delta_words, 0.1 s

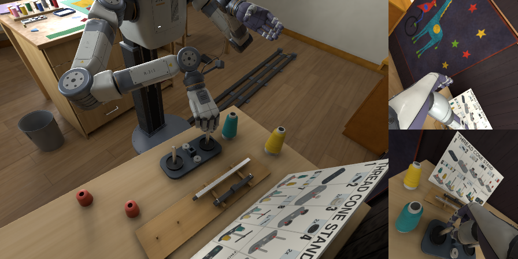R 57 503 482, 4 100 -7, 45 -7 -89, 0, tips 6 40 124, 24 54 125, 7 45 69, -9 41 62, -21 40 56. L 225 253 708, -4 2 -100, -97 -22 4, 96, tips 15 12 123, 21 -106 124, 4 -106 125, -13 -107 122, -28 -104 102. Base. Camera 601, 2 73 69, 100 -2 0

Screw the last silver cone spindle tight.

R right 0t510506499i497493498m500500499r500500500l500500500 B500500500
